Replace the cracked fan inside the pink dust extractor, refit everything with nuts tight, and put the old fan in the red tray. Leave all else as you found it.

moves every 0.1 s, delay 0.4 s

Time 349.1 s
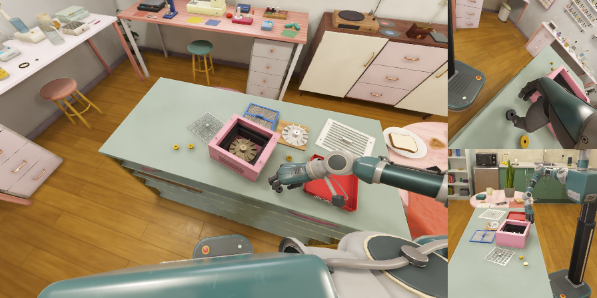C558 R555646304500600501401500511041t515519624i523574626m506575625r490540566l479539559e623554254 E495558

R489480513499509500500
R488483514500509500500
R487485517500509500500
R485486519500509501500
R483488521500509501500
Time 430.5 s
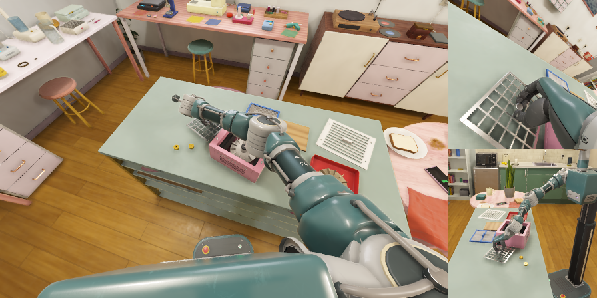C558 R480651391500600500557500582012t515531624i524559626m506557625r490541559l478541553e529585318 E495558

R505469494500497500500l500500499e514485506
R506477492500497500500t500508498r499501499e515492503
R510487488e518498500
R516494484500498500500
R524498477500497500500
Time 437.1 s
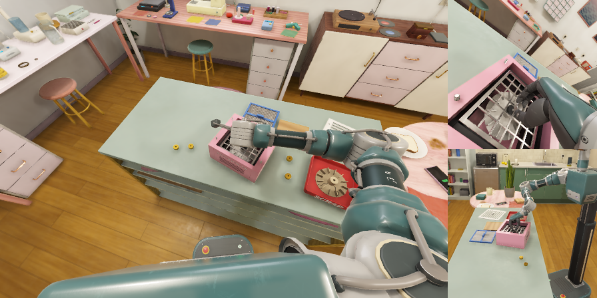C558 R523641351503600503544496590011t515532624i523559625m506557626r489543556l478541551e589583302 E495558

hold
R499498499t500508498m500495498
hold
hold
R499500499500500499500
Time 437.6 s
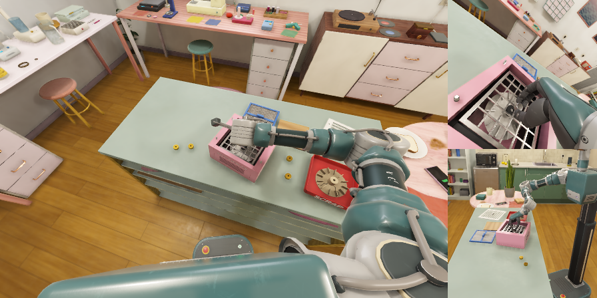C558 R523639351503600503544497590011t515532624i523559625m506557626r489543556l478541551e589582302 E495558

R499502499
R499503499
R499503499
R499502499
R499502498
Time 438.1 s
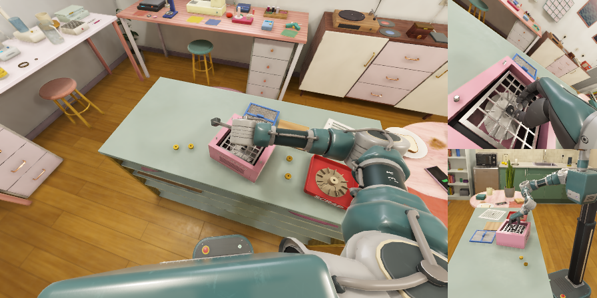C558 R523639351504600502544496590011t515531624i523559625m506557626r489543556l478541551e589582303 E495558

hold
hold
hold
R499502499
R499506499
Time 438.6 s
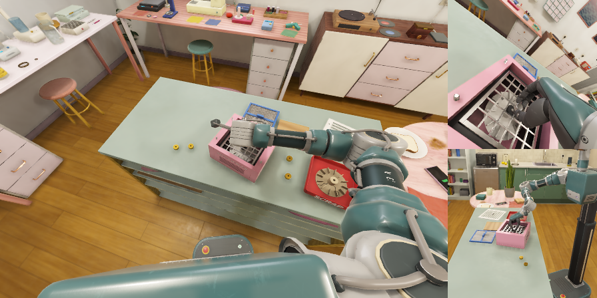C558 R523641351504600502544496590011t515531624i523559625m506557626r489543556l478541551e589583302 E495558

R499508499
R499506500
R499504500
R499502499
hold
hold
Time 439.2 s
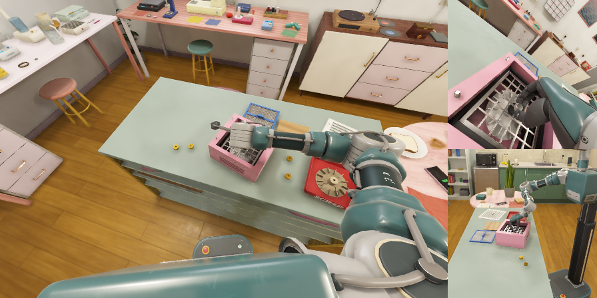C558 R523643351504600502544496590011t515531624i523559625m506557626r489543556l478541551e588584302 E495558

Rt500504499i500498499m500498499
Rt500499500i500499500m500499500
Ri500501500m500501500
Rt500498500i500502500m500502500
Rt500498500i500503500m500503500
Rt500497500i500503500m500503500
Rt500493500i500509500m500511500r500499502l501499503
Rm500511500r500498506
Rt500497500i500506500r500499505l501498504
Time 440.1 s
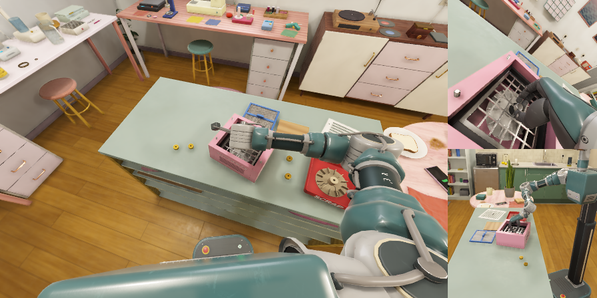C558 R523644351504600502544496590015t515529624i524561626m506559626r489543556l478541551e588585302 E495558

Rl500499505
R499498499m500500499r500500502l500500503
R499493499r500500502l500500503
R500488499r500500502
R500482500r500500502
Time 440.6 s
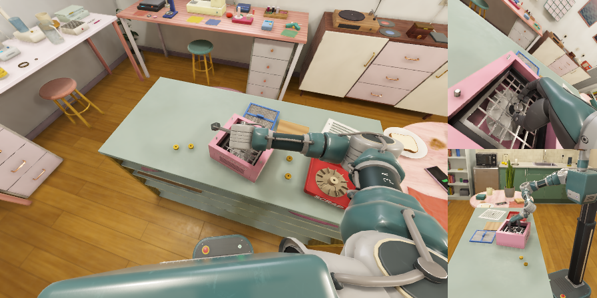C558 R523644351504600502544496590032t514523624i524570626m506570626r490541561l478540554e588585302 E495558

R501479503l501500501e503488504
R503480507
R505482511r500499501
R507485516499500500500
R509487521t501502500i500498500m500498500r500499501
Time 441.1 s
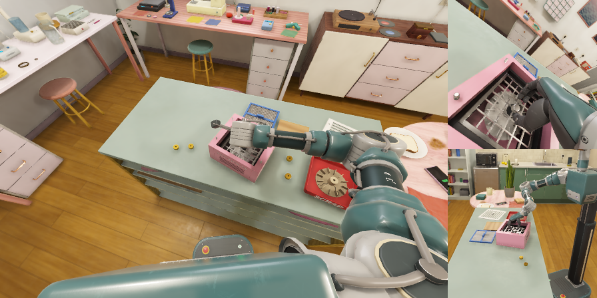C558 R523640351504600502544496590032t514523624i524570626m506570625r490541564l478539559e589583302 E495558

R512490526t501504500i500497500m500499500
R515491531t500501500i500499500m500499500
R517494536
R518497539500500501500t500499500e500491503
R519499541
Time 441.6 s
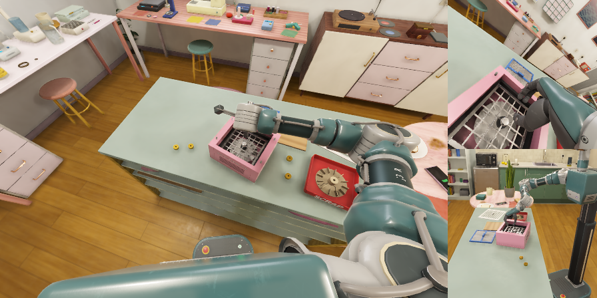C558 R527630360503600501544497590030t515524624i524569626m506569625r490540566l479539559e591577304 E495558

R519500540
R517503535
R514505530
R512507527
R512509525
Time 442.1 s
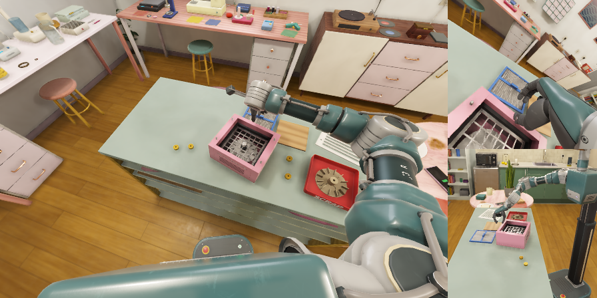C558 R537629381502600500544499590029t515525624i524569626m506569625r490540566l479539559e589574306 E495558

R511512522500500501500
R509514519
R507516516
R505518513e488504506
R504520511
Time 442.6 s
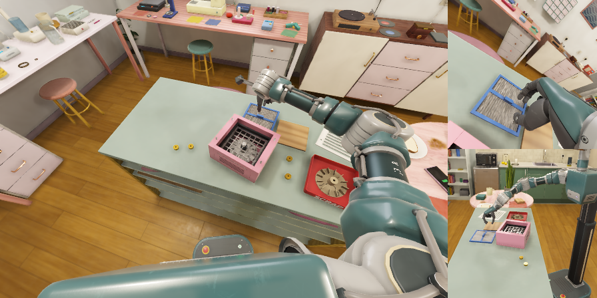C558 R545633397502600500544499590029t515525624i524569626m506569625r490540566l479539559e584575309 E495558

R504522509
R503524505500500501500
R501522502
R500516500
R499511499
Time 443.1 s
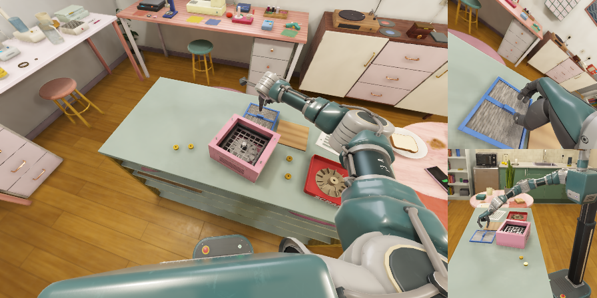C558 R549642405501600500544499590029t515525624i524569626m506569625r490540566l479539559e579577311 E495558

R500507499
R499504499
hold
hold
hold
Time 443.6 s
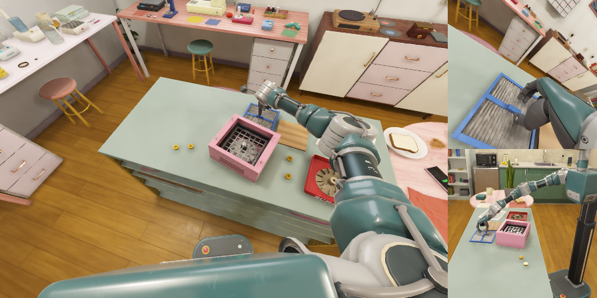C558 R550652406500600500544500590029t515525624i524569626m506569625r490540566l479539559e575581311 E495558

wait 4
R500503498t500505500i500494500m500496500
R501508498
R500510498i500494500m500496500
R499509499t500504500i500494500m500496500
R499506499t500504500i500494500m500496500
R500504499t500504500i500494499m500496500
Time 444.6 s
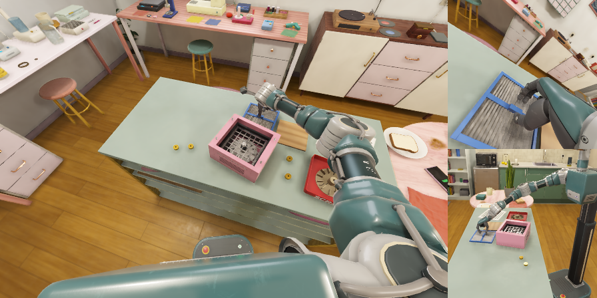C558 R550654407500600500544500590027t515526624i524568626m506568625r490540566l479539559e574582311 E495558

Rt500504500i500494499m500496500
Rt500499500i500499500m500496500
Rm500496500
Rm500496500
Rt500502500i500499500m501500500
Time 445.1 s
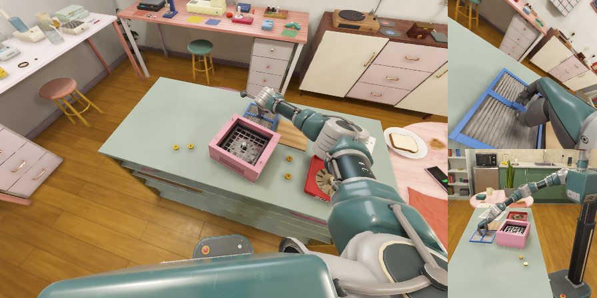C558 R550658407500600500544500590012t515532625i524557626m506561625r490540566l479539559e573584311 E495558

Rt500507498i499497499m500499499r500500499
Rt501512497i499495498m500498498r500500497l500500497
Ri499494498m499496498l501500497
Rr500500497
Rr500500497l501501498
R499498498l501500498
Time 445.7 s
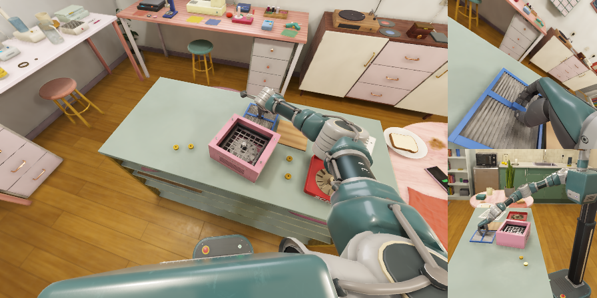C558 R550658407500600500544500590010t515532624i524557626m506557625r490540565l479539559e573584311 E495558

R499493498r500500497l500500498
R499486499
R499473499r500501497l500500498
R499463498e512483502
R498456496500501500500r500501498l500501498e513480502
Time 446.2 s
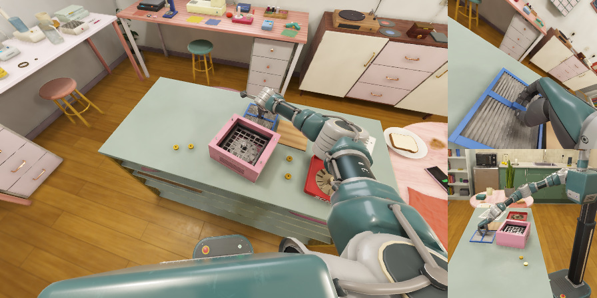C558 R550658406500600500544500590009t515533624i524556626m506557625r490540561l479540555e573584311 E495558

R497455495e512481500
R496459492500502500500e510484500
R495464491r500501499l500501499
R495470489500502500500
R493474487500502500500
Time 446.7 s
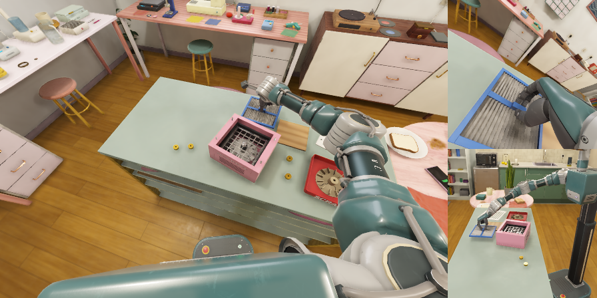C558 R550641406500600500545500589009t515533624i524556626m506557625r490541557l478540552e580576311 E495558

R492481484499502500500r500502499
R491485483499502500500
R489490479500502500500
R487493473500502500500
R482495462500502500500e509499494
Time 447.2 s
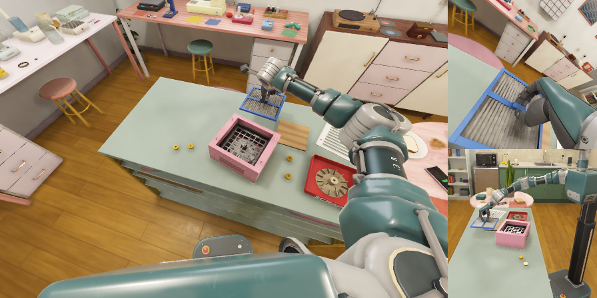C558 R547625400500600501548499588009t515533624i524556626m506557625r490542556l478541551e585570310 E495558

R477495453500502500500e510499493
R474495448499502500500e507502494
R473496446499503500500e503505496
R476498451e502505497
R479501458499502500500e498505500
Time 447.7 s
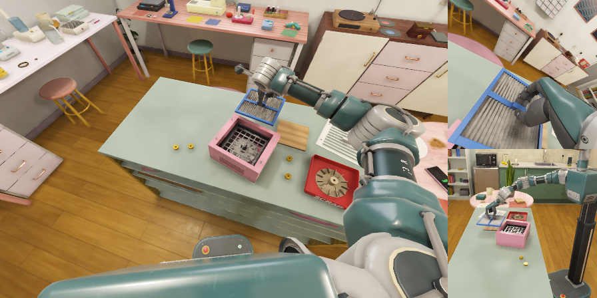C558 R540621386500600501552499586009t515533624i524556626m506557625r490543556l478541551e589570307 E495558

R482504465499502500500
R484507470
R488510476499501500500
R491511482
R494512489
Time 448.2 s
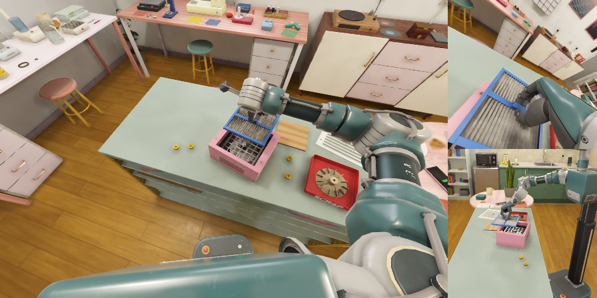C558 R528620361500600501555499583009t515533624i524556626m506557625r490543556l478541551e590573306 E495558

R496510494
R498507498
R499504499
hold
hold
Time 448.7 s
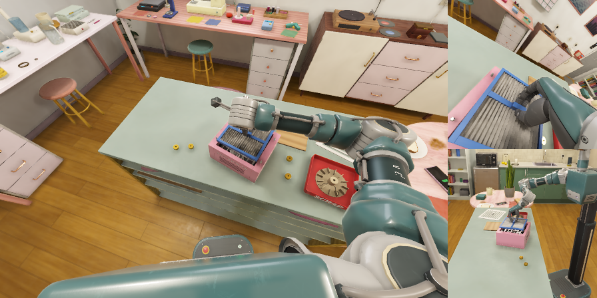C558 R523626352500600500556500583009t515533624i524556626m506557625r490543556l478541551e588577306 E495558

hold
R499502499500501500500
R499505499501502500500
R499506499501502499500
R499504499501502499500
hold
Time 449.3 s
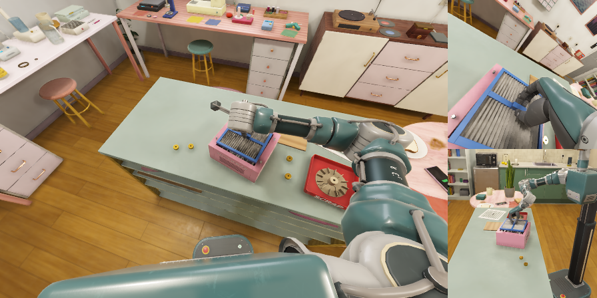C558 R523627351500600500556500583009t515533624i524556626m506557625r490543556l478541551e588578305 E495558

hold
hold
R499500498
R499502498
R499503499
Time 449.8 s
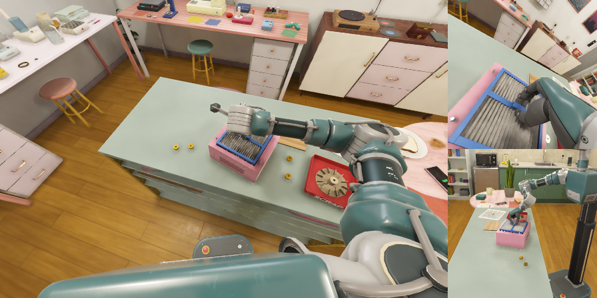C558 R523630352501600501559499581009t515533624i524556626m506557625r490543556l478541551e587579306 E495558

R499503499
R499502499
R499501499
R499500499
hold
hold
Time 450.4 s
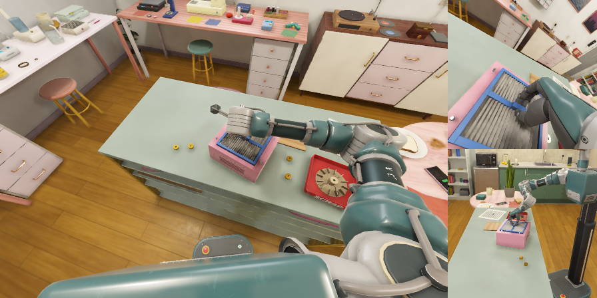C558 R523631351501600501559499581009t515533624i524556626m506557625r490543556l478541551e587580305 E495558

hold
R499504499
R499509499
R499512499
R499511499e500502499
R499508499
R499504499
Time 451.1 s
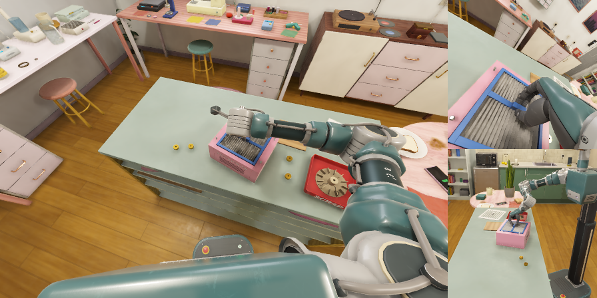C558 R523634351501600501559499581009t515533624i524556626m506557625r490543556l478541551e587581305 E495558

R499502499
hold
hold
hold
Rt501505499i499497499m500498499
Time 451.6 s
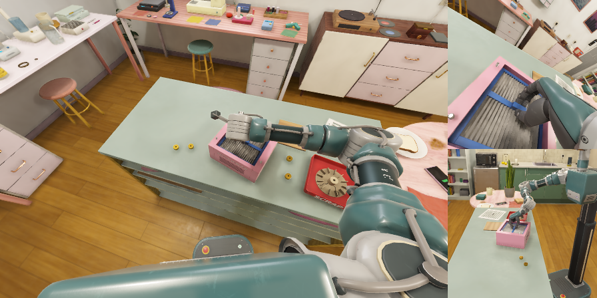C558 R523638351501600501559499581009t515533624i524556626m506557625r490543556l478541551e586582305 E495558

R499498498t499500500i500499500m500499500
Rt500499500i500501500m500501500
Rt500499500i500502500m500502500
Rt500498500i500503500m500503500
Rt500497500i500503500m500503500
Rt500492500i500510500m500508500r500498504l500499503
Rt501495500m500508500
R499500500r500498507l501498504
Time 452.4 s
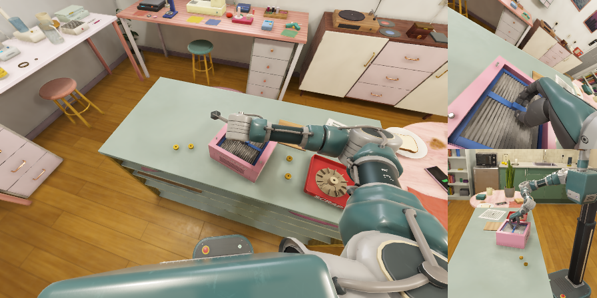C558 R523638351501600501559499581012t515531625i524558626m506559625r490543556l478541551e586582305 E495558

Rr500500504l501499504
R499500499r500500504
Rl500500503
Rr500500502
Rl500500502
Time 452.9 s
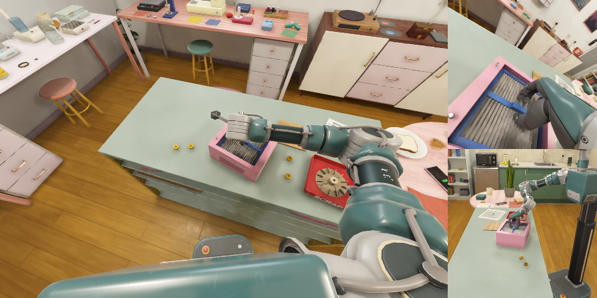C558 R523638352501600501559499581029t515525625i524568626m506568625r490541562l478540555e586582305 E495558

R499497499r500499501
R499491499
R500486499r500499501
R502483499
R507483500
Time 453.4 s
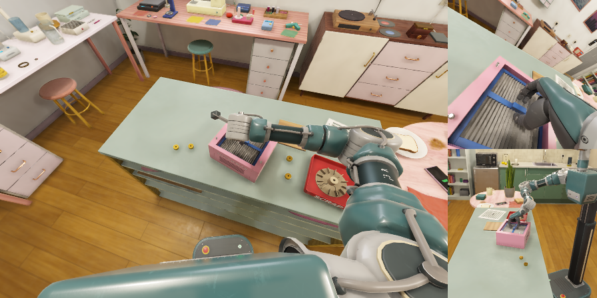C558 R523637351501600501559499581029t515524625i524568626m506569625r490541565l478539559e586582305 E495558

R512484501
R519488502
R525491502e521487488
R531493503e525484484
R537495504
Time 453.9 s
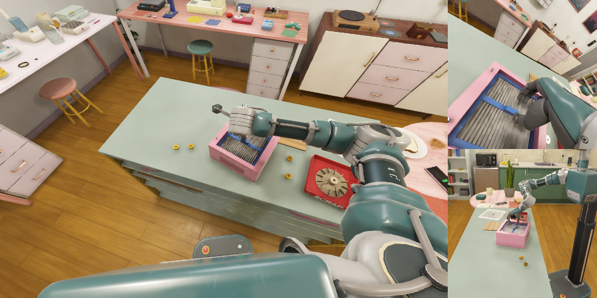C558 R526629352501600501559499581029t515524625i524568626m506569625r490540566l478539559e589578304 E495558

R544497504
R549499505
R554500506
R557502506
R559502506501501499500
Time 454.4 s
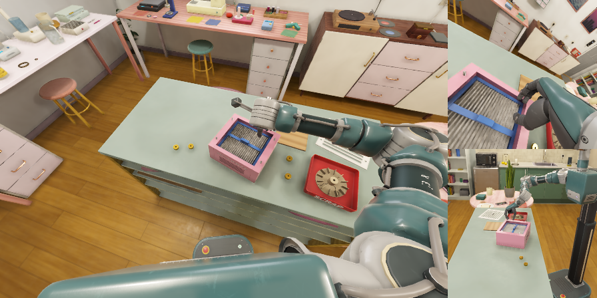C558 R542626354500600501559499581029t515524625i524568626m506569625r490540566l478539559e599573297 E495558

R559502506
R559502507500501500500e516483472
R560502507
R560501506
R559502506
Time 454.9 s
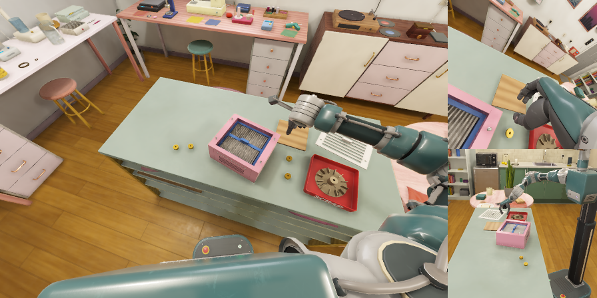C558 R572627358501600501559499580029t515524625i524568626m506569625r490540566l478539559e613566280 E495558

R559502506
R558502506
R554501506
R546501505
R540503504
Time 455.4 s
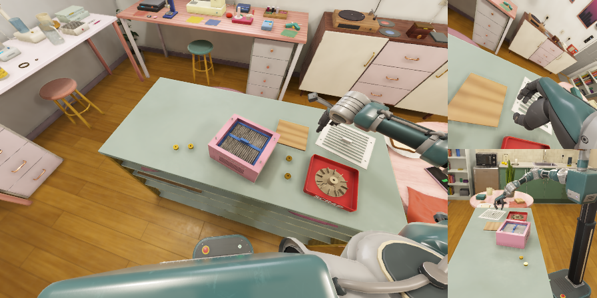C558 R604629362500600501560500580029t515524625i524568626m506569625r490540566l478539559e620559267 E495558

R536505503500501499500
R532507503
R529509503
R525512502
R522513501
